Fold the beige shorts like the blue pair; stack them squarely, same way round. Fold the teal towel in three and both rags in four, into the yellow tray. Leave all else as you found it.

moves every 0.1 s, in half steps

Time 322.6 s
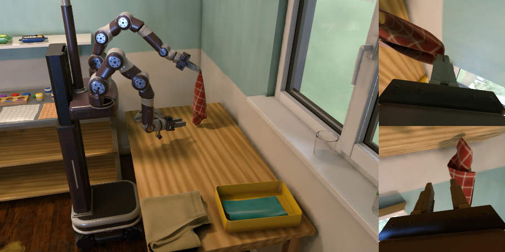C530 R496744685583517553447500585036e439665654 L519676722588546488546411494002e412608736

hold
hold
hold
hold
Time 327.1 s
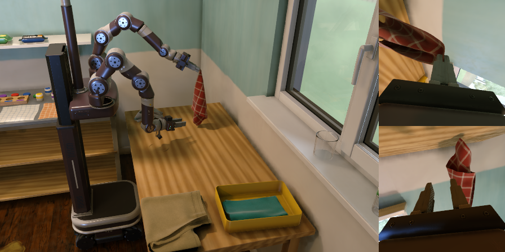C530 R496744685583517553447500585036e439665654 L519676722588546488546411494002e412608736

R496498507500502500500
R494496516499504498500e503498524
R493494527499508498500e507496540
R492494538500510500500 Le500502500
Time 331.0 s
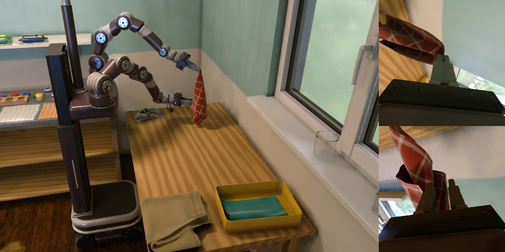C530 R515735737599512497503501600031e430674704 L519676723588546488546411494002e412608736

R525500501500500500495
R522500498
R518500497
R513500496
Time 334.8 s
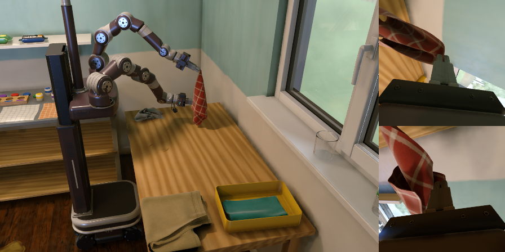C530 R520735736599512498502501600002e433675703 L519676722588547488547412498002e412608736

R476494494498496501500 L499498498482490501500
R470494490496494501500 L500500500475486501500
R467494486496492501500 L500500500471484500500
R465494485496492501500 L500500500469484500500
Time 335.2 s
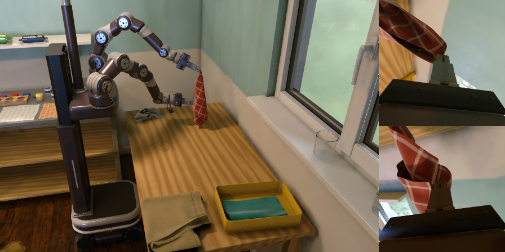C530 R513734734599514503496503600002e430670702 L519676723589545488546414520002e412609736

R467494485496494501500 L500500500469484500500
R469492486496494501500 L498500501469484500500
R473494485496492501500 L498500501469484500500
R475494484496492501500 L500500500469484500500
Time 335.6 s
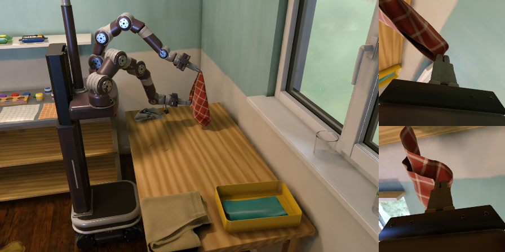C530 R507733731598515508491506599002e428664700 L519677723590543489543422546002e413609736

R479492483497492503500 L498502501469484500500
R481492483494492502500 L499502502469484500500
R482494482494492500500 L499500502469484500500
R486494481492492500500 L499500502467484501500
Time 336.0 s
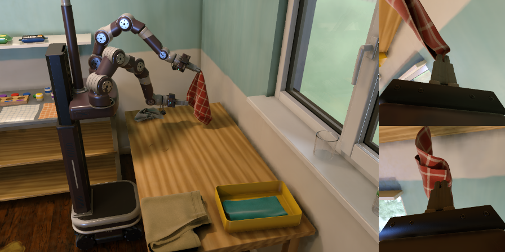C530 R503732728598517513485509598002e427660698 L520677724590541490538434565002e413610736

R489494476487490499500 L497502503467484501500
R489494470485490500500 L497504503469484500500
R490494465485490498500 L497504503469484500500
R493494460485490498500 L495504505469484500500
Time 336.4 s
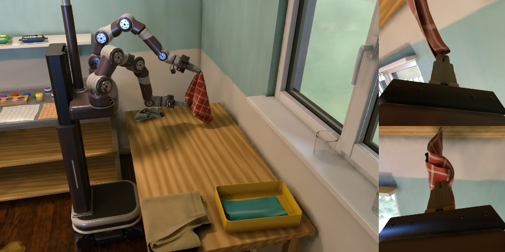C530 R501731721596519519477521595002e428656693 L519679725591539491528456585002e414610736

R496496457485490498500 L496504507467486501500
R498494457485490498500 L496506507467486501500
R498494457485490498500 L496506507470484502500
R500492456485490498500 L496506509470484502500
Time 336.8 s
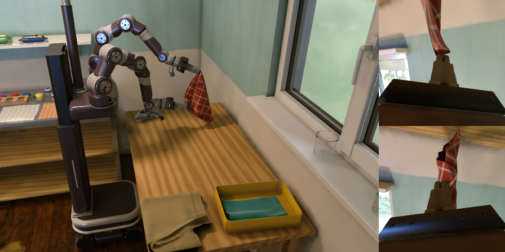C530 R501730712595520525470532590002e430652686 L519680727592539492518478596002e414611736

R503492458485488498500e513486459 L494506510467484501500
R503494460483490499500e509486460 L494506508467486501500
R504492463483492499500 L496506507469486500500
R506490469480494497500 L496506509469486500500
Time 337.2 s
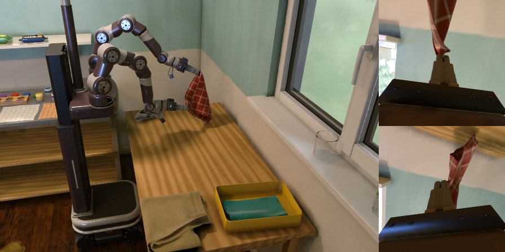C530 R502729703593523529464543583002e433649678 L518682729592538493507502600002e415612737

R508488469478494496500 L494508510467484501500
R510484470478496496500 L492506509467484501500
R512482470478496496500 L492506509467486501500
R513480471478496496500 L492508509469486500500
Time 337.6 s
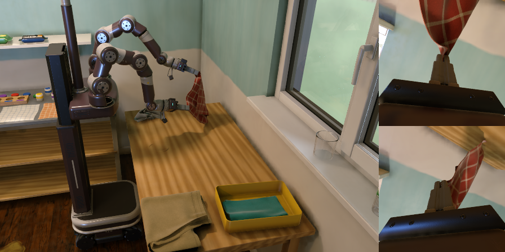C530 R504726697593525529462558572002e434645673 L517684731593537494495527596002e415613738

R513480473478496496500 L490510509469486500500
R515476473478496496500 L490508509467486501500
R516478475478496496500 L492508509467486501500
R516476477478496496500 L492508509467484501500
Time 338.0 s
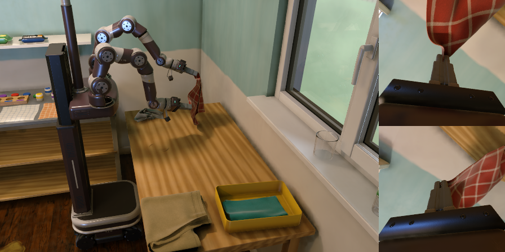C530 R508721691592526527462570560002e435640668 L516686733593537495485550585002e416613738

R514476477478498496500 L490510509469484500500
R515474479478496496500 L490510507468486499500
R513474482476496496500 L491510507466486499500
R514472484474496497500 L491512507467486501500
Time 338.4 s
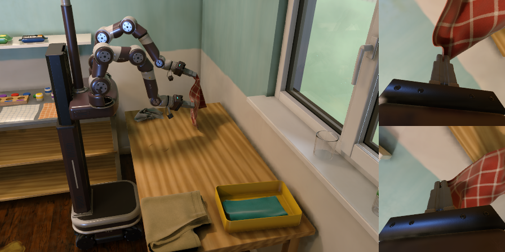C530 R512716686592528525463581546002e435635664 L515689734593536496476569568002e416614739

R514474484472496497500 L491512507467484501500
R515474485473494499500 L491512505469484500500
R517470485475494499500 L491514505469486500500
R517468485473496499500 L489514505467486501500
